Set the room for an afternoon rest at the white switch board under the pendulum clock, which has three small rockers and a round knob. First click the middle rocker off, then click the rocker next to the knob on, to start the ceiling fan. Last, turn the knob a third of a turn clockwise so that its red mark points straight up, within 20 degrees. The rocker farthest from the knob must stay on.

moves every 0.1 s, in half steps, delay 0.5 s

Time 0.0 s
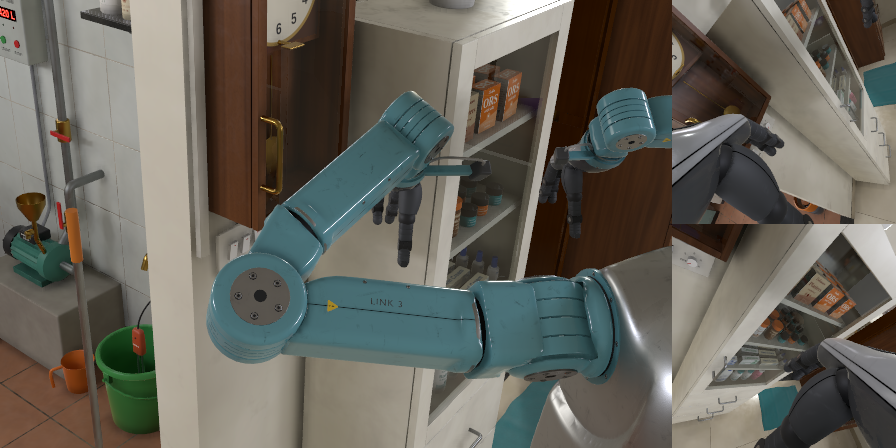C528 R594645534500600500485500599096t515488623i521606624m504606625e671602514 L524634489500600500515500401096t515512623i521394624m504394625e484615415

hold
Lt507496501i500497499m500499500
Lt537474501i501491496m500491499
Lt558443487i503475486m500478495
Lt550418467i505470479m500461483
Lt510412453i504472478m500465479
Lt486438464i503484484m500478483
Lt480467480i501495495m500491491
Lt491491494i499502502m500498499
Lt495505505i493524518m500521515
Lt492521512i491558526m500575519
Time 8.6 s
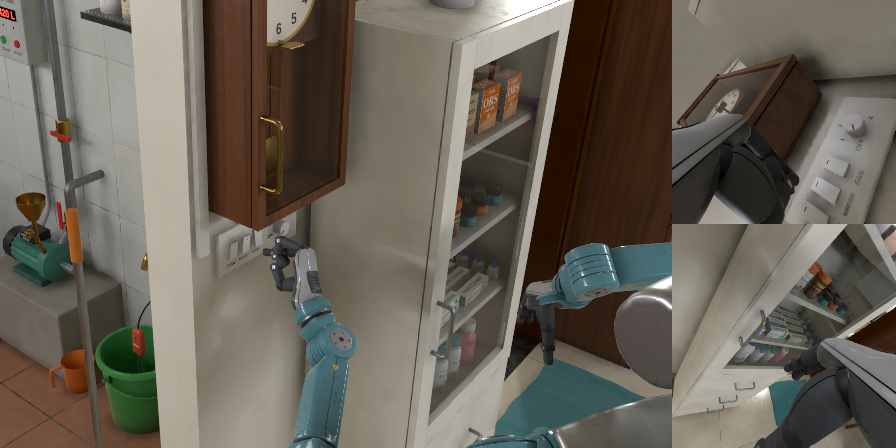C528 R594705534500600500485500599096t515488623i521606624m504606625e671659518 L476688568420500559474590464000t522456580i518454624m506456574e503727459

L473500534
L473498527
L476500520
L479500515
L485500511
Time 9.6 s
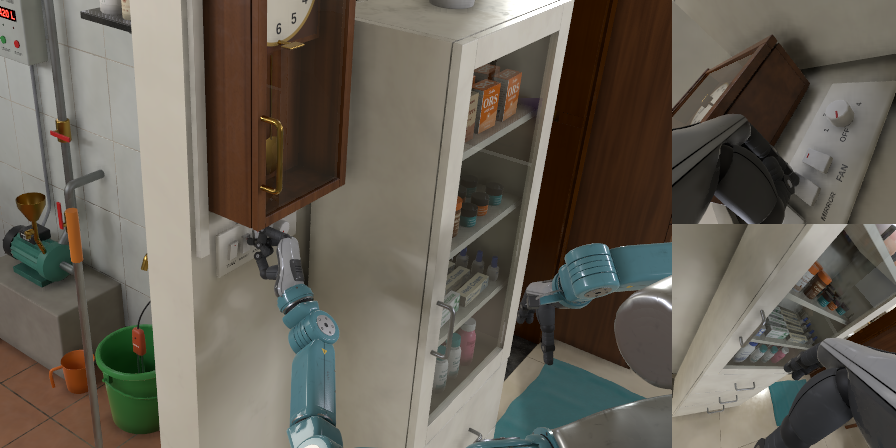C528 R594705534500600500485500599096t515488623i521606624m504606625e671659518 L468688577420500559474590465000t521456580i518455624m506456574e506722468

Li499494502
L489508505
L501508498
L516508492
L530512497i499497501
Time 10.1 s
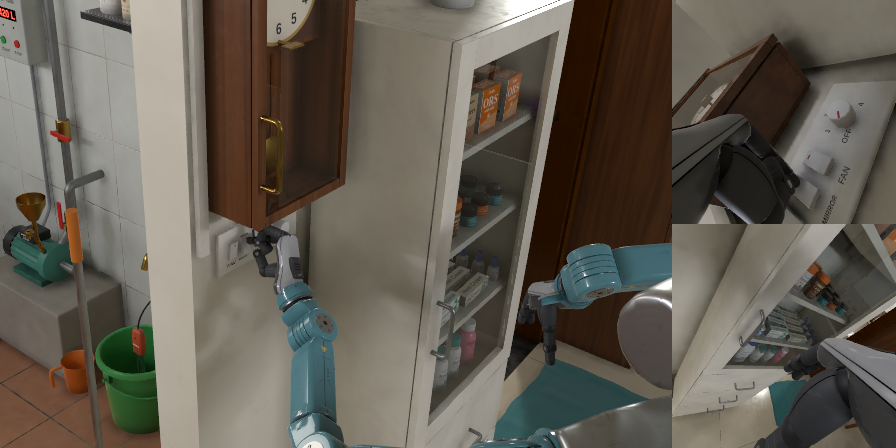C528 R594704534500600500485500599096t515488623i521606624m504606625e671659518 L468687577420500560474590465000t521456580i518456623m506456574e506722468

L538516505i500499500
L533520519i500501500
L519522529
L503516527i500502499
L490508520i500501500
L484502515
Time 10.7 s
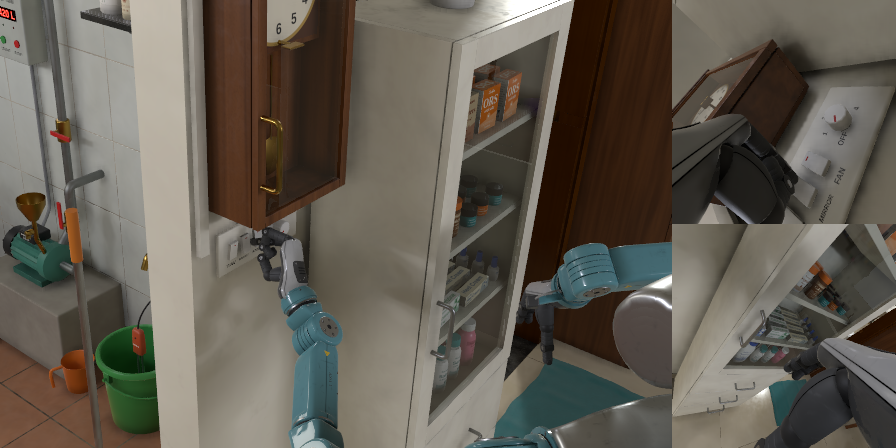C528 R594705534500600500485500599096t515488623i521606624m504606625e671659518 L472690577420500560474590464000t522456580i517450625m506456574e507725468

L484500515i500501500
L487500511i500501500
L494502505
L504504498
L517504490i499497501
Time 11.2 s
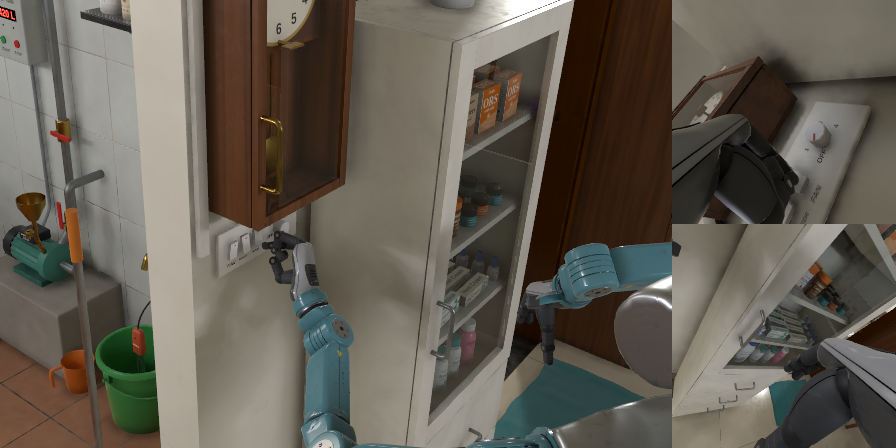C528 R594705534500600500485500599096t515488623i521606624m504606625e671659518 L474693583419500559474590465000t522456580i517452625m506456574e511723473

L534500490i500498501
L545494493i500499500
L545496503
L533498509
L519500509i500501500
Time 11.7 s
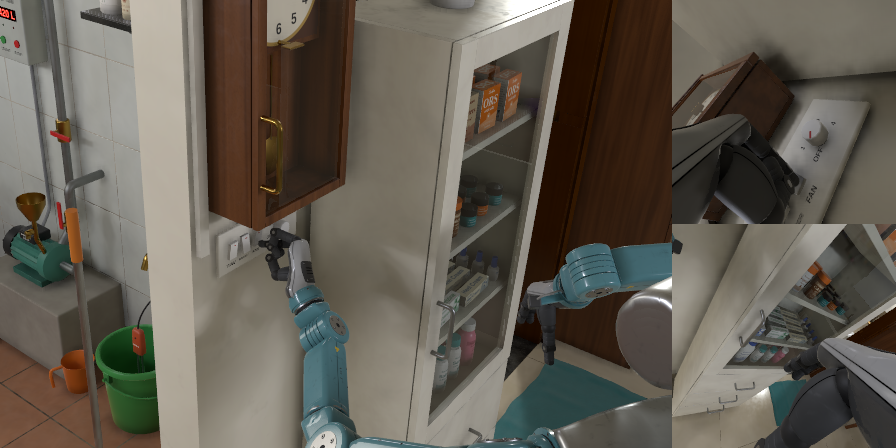C528 R594705534500600500485500599096t515488623i521606624m504606625e671659518 L473694584420500559474590464000t522456580i517453624m506456574e511724473

Li500502500
Li500501500
Li500499500
hold
Lt499500507i499491502m500500504
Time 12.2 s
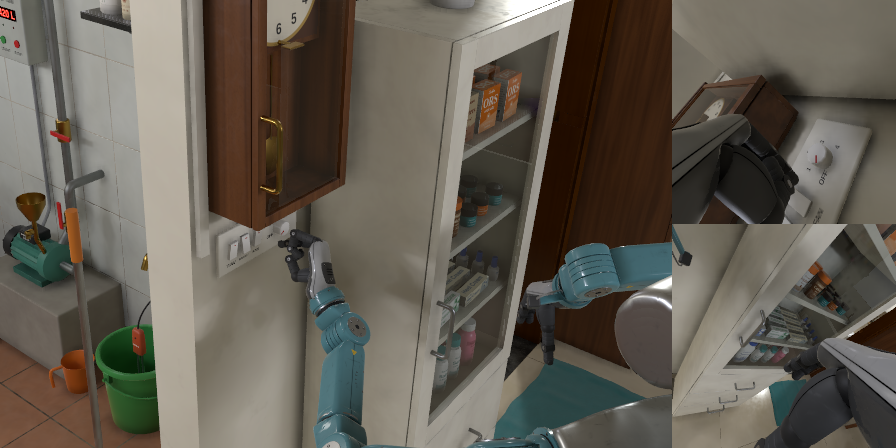C528 R594705534500600500485500599096t515488623i521606624m504606625e671659518 L483693584420501559474590464000t522456580i517452624m506456574e514726474

Lt498507528i498471505m499499520
Lt495530543i500454504m499478542
Lt495553535i505455500m500445545
Lt496549516i506470497m500447529
Lt499528501i505483496m501464508
